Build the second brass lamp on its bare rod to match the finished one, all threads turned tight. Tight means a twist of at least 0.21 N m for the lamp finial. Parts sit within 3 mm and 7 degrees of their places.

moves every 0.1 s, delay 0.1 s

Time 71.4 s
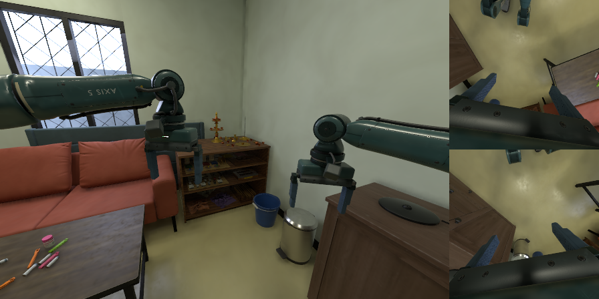C516 R561565337500600500402500521110e604521276 L468543337500600500402500520110e408502295 E512516

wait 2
L502502500500499499500
L504504500499497496500
L506506501498495494500e494510505
L508509501498492492500e492515507
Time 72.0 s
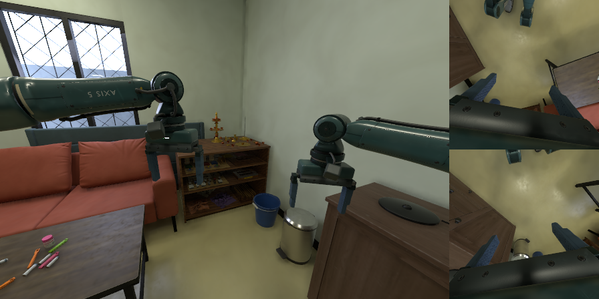C516 R561565337500600500402500521110e604521276 L469545337504600499402504517110e407502295 E512516

L510511501497490490500e491517506
L511511501496487488500e489520506
L513511502494485486500e486524506
L513512502493482484500e484527505
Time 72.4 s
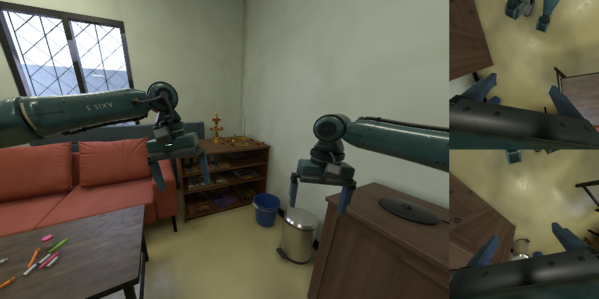C516 R561565337500600500402500521110e604521276 L473549337519598496402519500110e404509298 E512516

L512511503491479482500e482531503
L510508503489476481500e481531500
L508506505487473480500e479534497
L505504507485471479500e479534494
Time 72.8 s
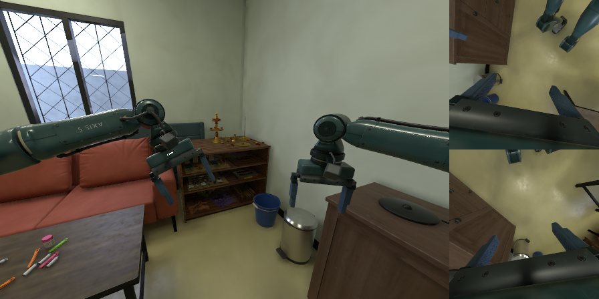C516 R561565337500600500402500521110e604521276 L479553339546589494416541466110e396522299 E512516

L500501509483469479500e477536489
L495498511480468479500e477535485
L488497513479467479500e477532480
L482496515479466479500e476528474
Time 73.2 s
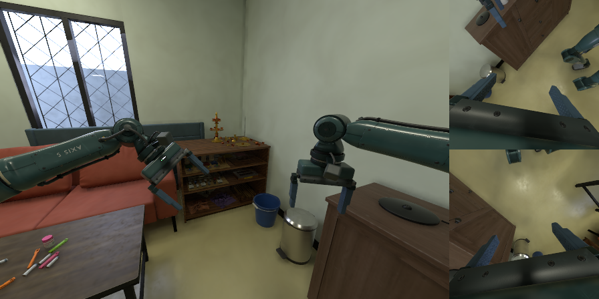C516 R561565337500600500402500521110e604521276 L479554342570572500450548428110e387536295 E512516

L476494516480467480500e477523471
Re500501500 L471493515482469481500e479518468
L467492515484471482500e479511465
Re500500500 L464491513488473484500e482506464
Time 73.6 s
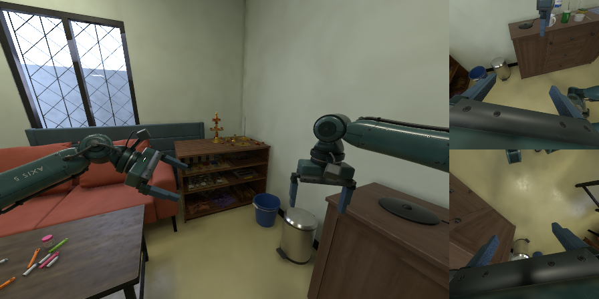C516 R561565337500600500402500521110e604521276 L467551349584549523511527404110e378546283 E512516

L463490511491475486500e485500463
L464490508493477488500
L465488506495479490500
Re500500500 L469487505497481493500e493484469
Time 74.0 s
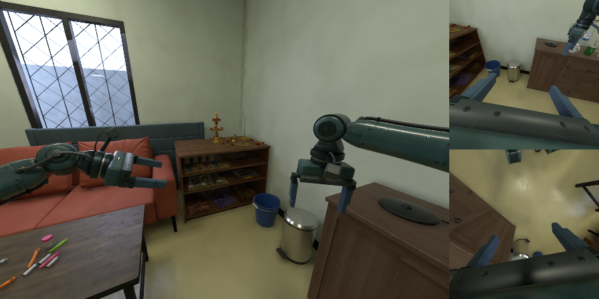C516 R561565337500600500402500521110e604521276 L452546353580536548548508413110e371547268 E512516

L474485503498482494500e495478470
L478484502498483495500e498469472
L484482500499487497500e501470479
L492484500500490498500e503473485
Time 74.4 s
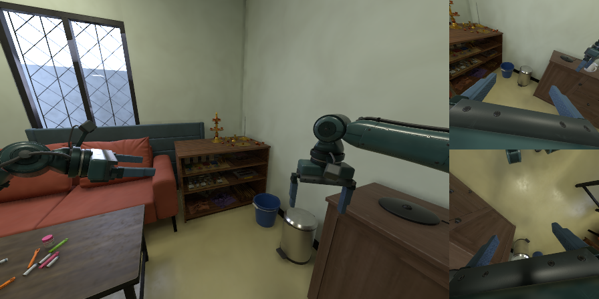C516 R561565337500600500402500521110e604521277 L442540354569532565568501427110e369538255 E512516

L497485499501491498500e505471486
L502487498501493499500e506472489
L505488499500495499500e507475493
L508490499500497499500e508476496
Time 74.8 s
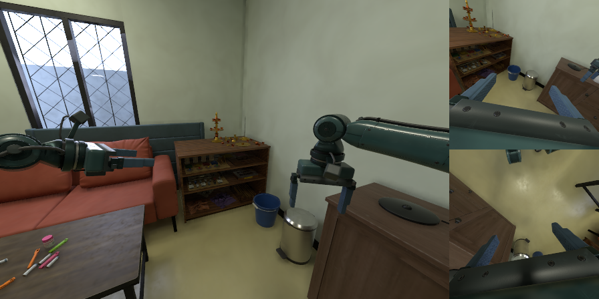C516 R561565337500600500402500521110e604521276 L441534354561530573577501436110e370526249 E512516

L511492499500498500500e507479498
L512493498501498500500
L511495499
L509497499
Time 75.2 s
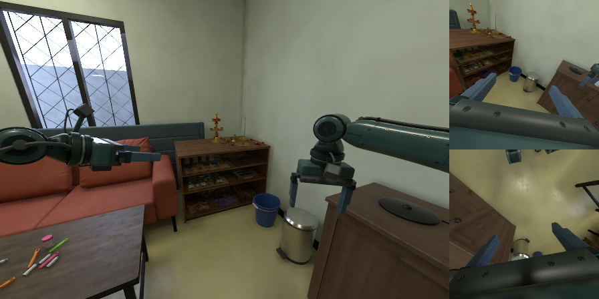C516 R561565337500600500402500521110e604521276 L446531353559530575579500439110e374517248 E512516

L507498499
L505499499
hold
hold
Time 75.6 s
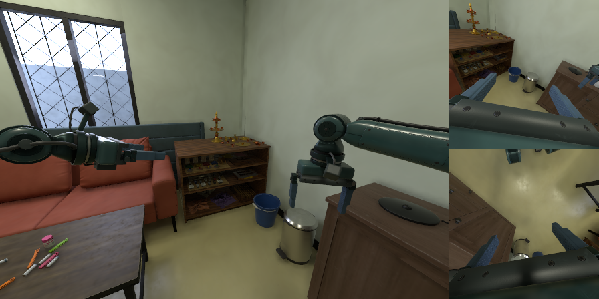C516 R561565337500600500402500521110e604521276 L448530353559530575579500439110e376513249 E512516

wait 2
R500501502501500500500
R501502505503501501500
R501504509506501501500
R501505513508502501500
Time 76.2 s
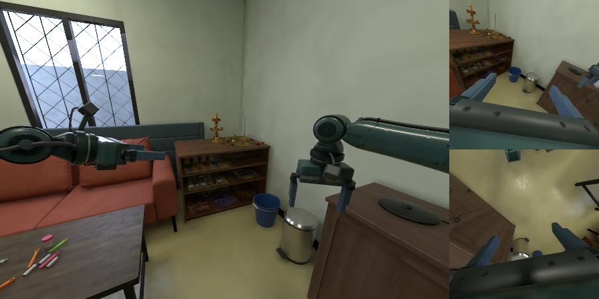C516 R561565338499600502402499521110e605522276 L448530353559529575579500439110e376513249 E512516

R501506517510502502500e506510499
R502505520513502503500e509515498
R503505524516503504500e510516498
R503503527518503504500e510516497
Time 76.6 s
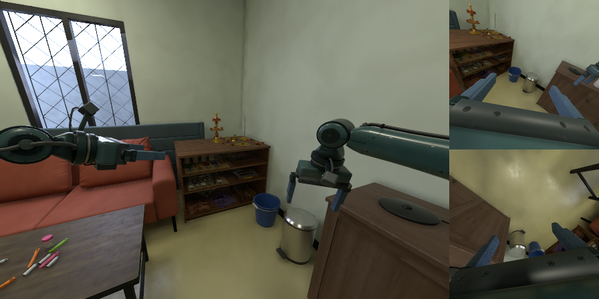C516 R562567344497599514403494523110e607525276 L448530353559529575579500439110e376513249 E512516

R503500530520503504500e511517495
R504496531522502505500e513518492
R506491531524502506500e514520491
R507485531527502506500e515523489
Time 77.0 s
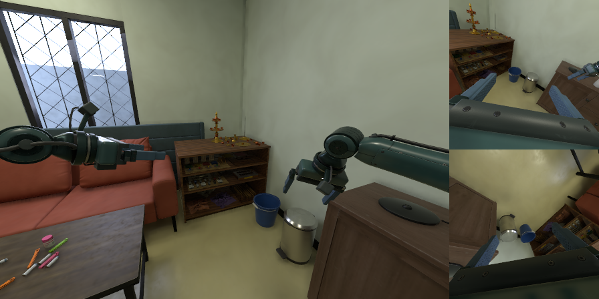C516 R563568358492589544405480523110e612532274 L448530353559529575579500439110e376513249 E512516

R507479529529501506500e515522487
R508472526531500506500e515521485
R508465520532499506500e514523485
R508460512533497505500e515524482
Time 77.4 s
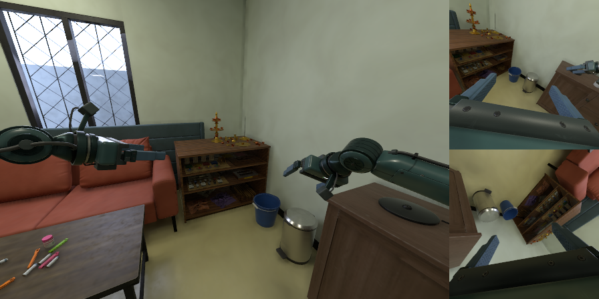C516 R566559370485562577408463513110e618541269 L448530353559529575579500438110e376513249 E512516

R510455504534496503500e515523479 Le500501501
R515453496534496498500
R523452490532497490500
R530454485530500483500 L500500500
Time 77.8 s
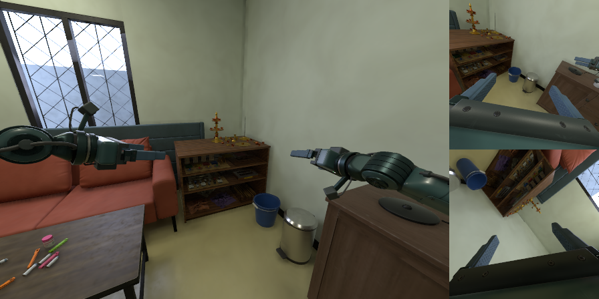C516 R571540372479519596409459488110e624551260 L448530353559529575579500438110e376513249 E512516

R532456480529503478500
R529460475527504474500
R525463470526505470500
R520467466524505466500
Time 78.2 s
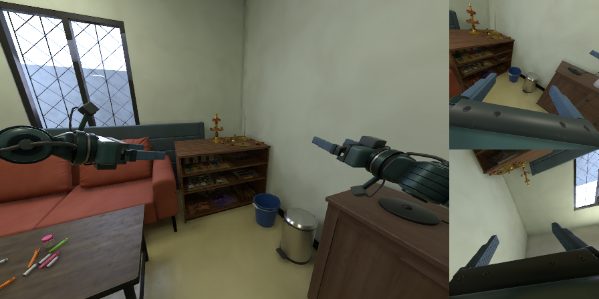C516 R583522364481483597402496480110e629555249 L448530353559529575579500438110e376513249 E512516

R514474464522505462500e510499465
R508482463520504459500e508497465
R502491464517504457500
R500500467513505455500
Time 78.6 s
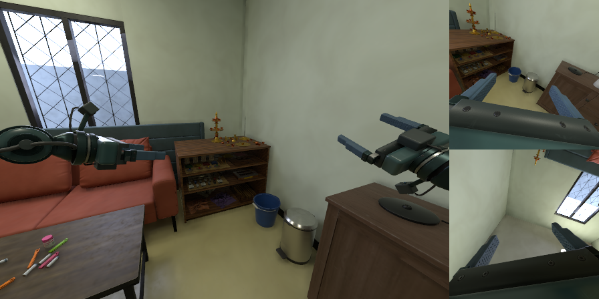C516 R590510349472464589415553495110e633555234 L448530353559529575579500438110e376513249 E512516

R498507471510506454500
R499514474508506454500e501489468
R501520477505506454500e499490470
R505525481502507455500e499488471
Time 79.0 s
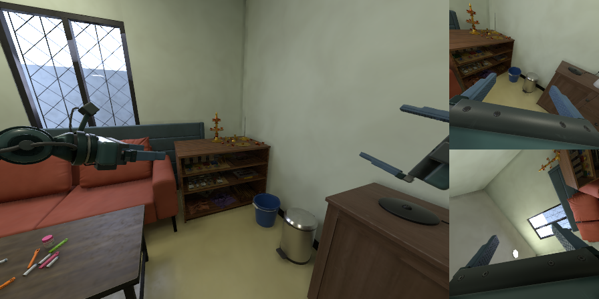C516 R590513336458474587468594512110e635551220 L448530353559529575579500438110e376513249 E512516

R510525482500507456500
R514527484498507457500
R519527486497508459500e495487477
R522525487496508461500e494484478
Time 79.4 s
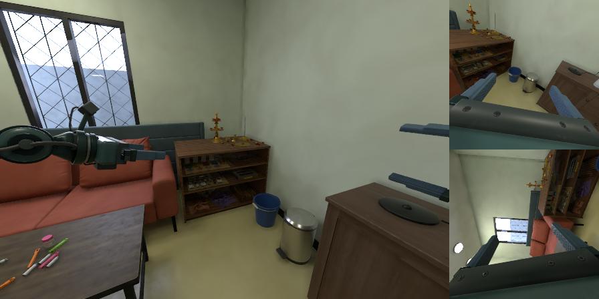C516 R593524328459501591533594513110e634546208 L448530353559529575579500439110e376513249 E512516

R525522487495508463500e494484480
R527518487494508465500e494485483
R528513487494508468500
R528509487495508471500
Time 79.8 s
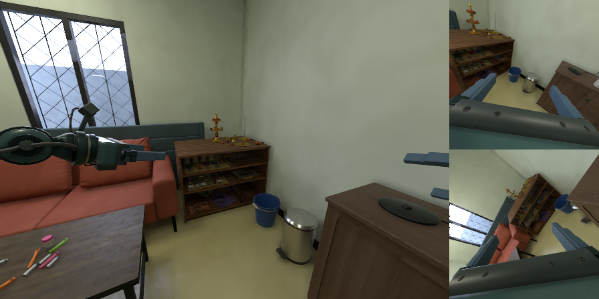C516 R604534322478526594578562501110e631539199 L448530353559529575579500438110e376513249 E512516

R527506488495508474500
R525503489495507477500
R521501490495506480500
R518499491496505483500
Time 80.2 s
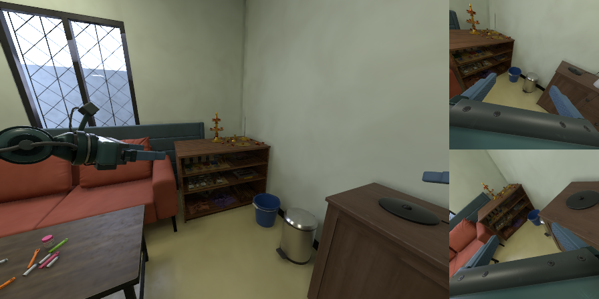C516 R615536317502537593596526488110e629534194 L448530353559529575579500439110e376513249 E512516

R515499492497505486500
R512498493498504489500
R509498495498503492500e497494496
R505499498499501495500e497493498
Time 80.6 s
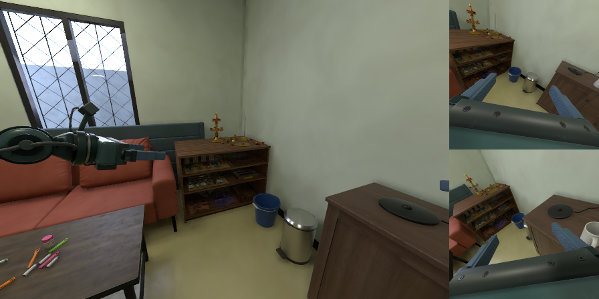C516 R622536314517539591598504480110e627531192 L448530353559529575579500439110e376513249 E512516

R502500500e499497499
R500500500500500500500
hold
hold
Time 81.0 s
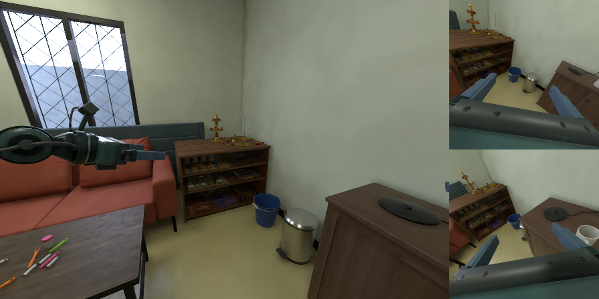C516 R623536313519539590598500479110e627530191 L448530353559529575579500439110e376513249 E512516

R500500500
B502500500
B506500501
B511501503
B516502504
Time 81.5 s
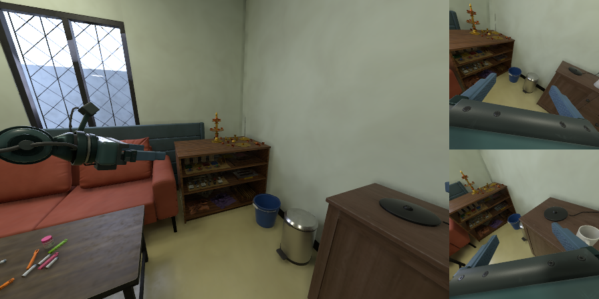C516 R623536313519539590598500479110e626530191 L448530353559529575579500439110e376513248 E512516

B521502505
B525502506
B530502507
B534503508
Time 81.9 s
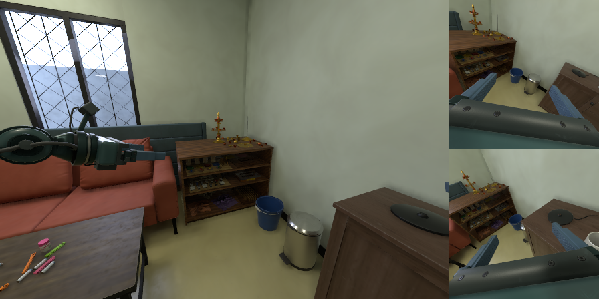C516 R623536313519539590598500479110e626530189 L448530353559529575579500439110e376513248 E512516

B538504509
B543504510
B547504511
B549504511
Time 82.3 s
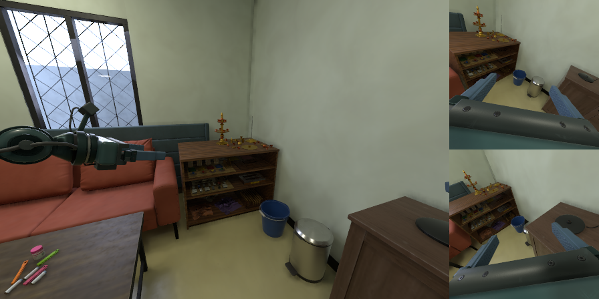C516 R623536313519539590598500479110e626530188 L448530353559529575579500439110e376513247 E512516

B553505512
B557505513
B561506515
B562506515
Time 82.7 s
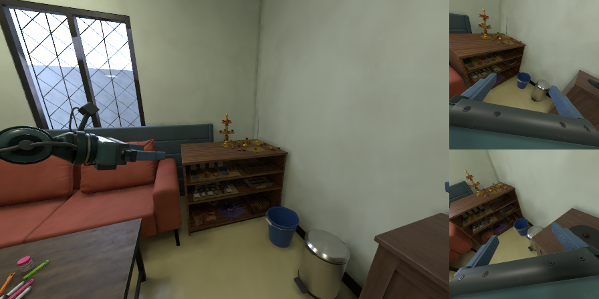C516 R623536313519539590598500479110e626530187 L448530353559529575579500439110e375513246 E512516

B564506515
B568506516
B570507516
B573507517
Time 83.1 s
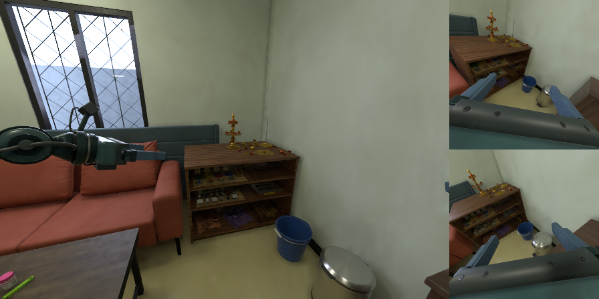C516 R623536313519539590598500479110e626530187 L448530353559529575579500439110e375513246 E512516

B573507517
B574507517
B574507517
B576507518
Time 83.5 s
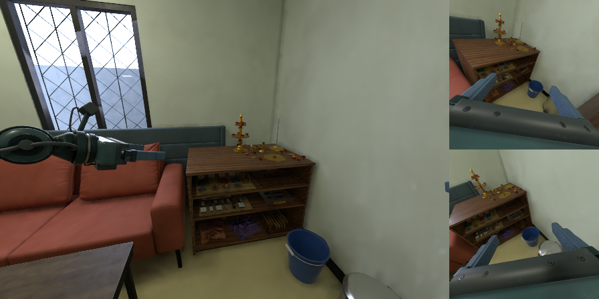C516 R623536313519539590598500479110e626530187 L448530353559529575579500439110e375513246 E512516

B576507518
B577508518
B577508518
B576507518
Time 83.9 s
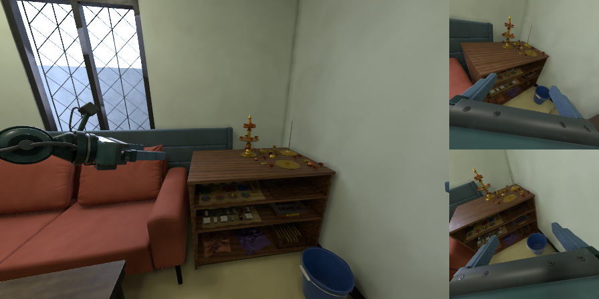C516 R623536313519539590598500479110e626530186 L448530353559529575579500439110e375513245 E512516

B575507518
B573507517
B572507517
B570507516
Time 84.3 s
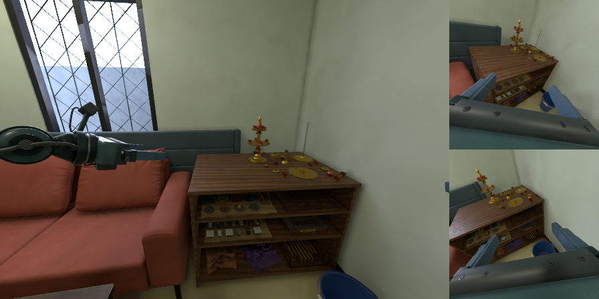C516 R623536313519539590598500479110e626530187 L448530353559530575579500439110e375513246 E512516

B569506516
B565506515
B562506515
B560506514
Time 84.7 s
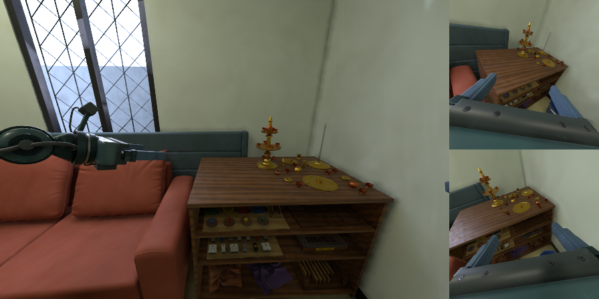C516 R623536313519539590598500479110e626530187 L448530353559530575579500438110e375513246 E512516

B558505514
B555505513
B550505512
B547504511
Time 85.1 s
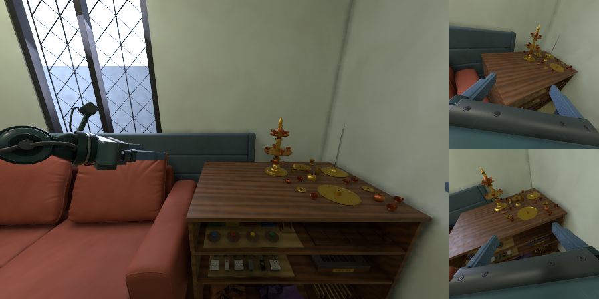C516 R623536313519539590598500479110e626530188 L448530353559529575579500438110e375513246 E512516

B543504510
B539503509
B535503508
B530502507
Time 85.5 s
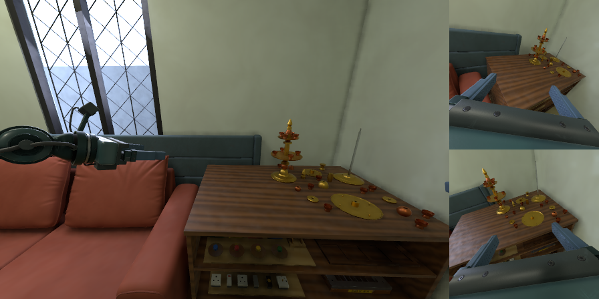C516 R623536313519539590598500479110e626530189 L448530353559529575579500438110e376513247 E512516

B525502506
B521502505
B516502504
B511501503
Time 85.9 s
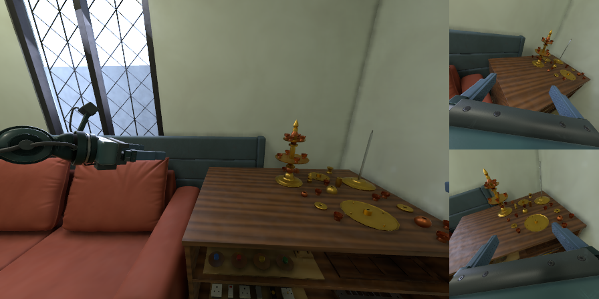C516 R623536313519539590598500479110e626530190 L448530353559529575579500438110e376513248 E512516

B507500501
hold
hold
hold
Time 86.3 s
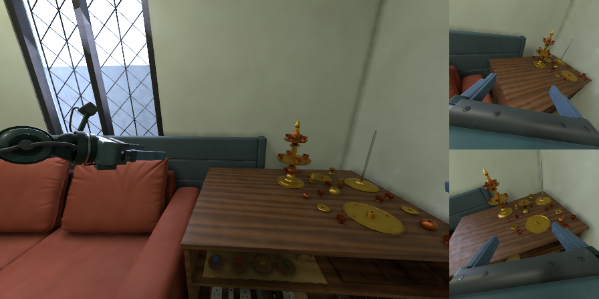C516 R623536313519539590598500479110e626530191 L448530353559529575579500438110e376513249 E512516

hold
hold
B501499502
B505496512
B513490529
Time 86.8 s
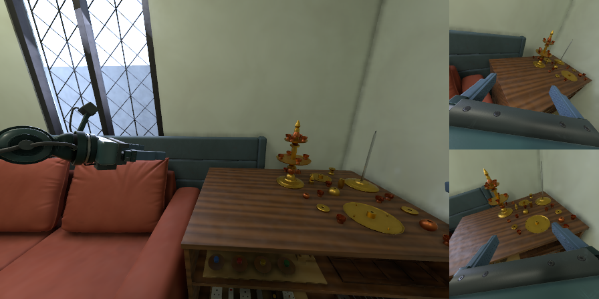C516 R623536313519539590598500479110e627530191 L448530353559529575579500439110e376513249 E512516

B521484546
B526480557
B529479564
B529479564
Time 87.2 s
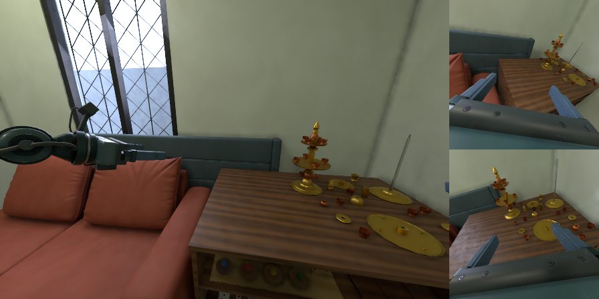C516 R623536313519539590598500479110e627530191 L448530353559529575579500439110e376513249 E512516

B526481559
B521484548
B515489533
B507495515
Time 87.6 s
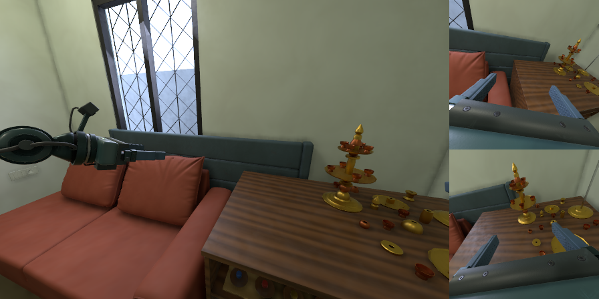C516 R623536313519539590598500479110e626530191 L448530353559529575579500438110e375513249 E512516

B503495511
B506490522
B512481539
B517475553
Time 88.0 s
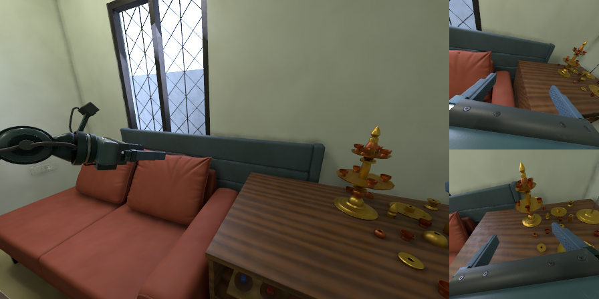C516 R623535313519539590598500479110e627530192 L448530353559529575579500438110e376513249 E512516

B520471562
B521470564
B520471560
B517476551
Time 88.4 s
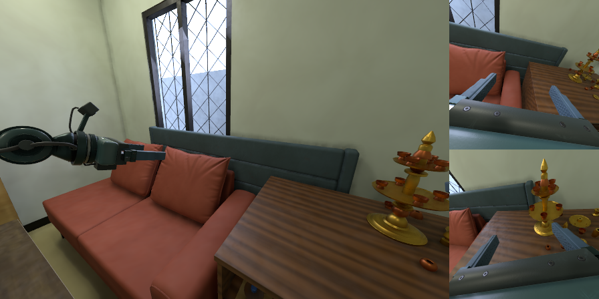C516 R623536313519539590598500479110e627530191 L448530353559529575579500438110e376513249 E512516

B512483537
B506491519
B502496509
B501493514
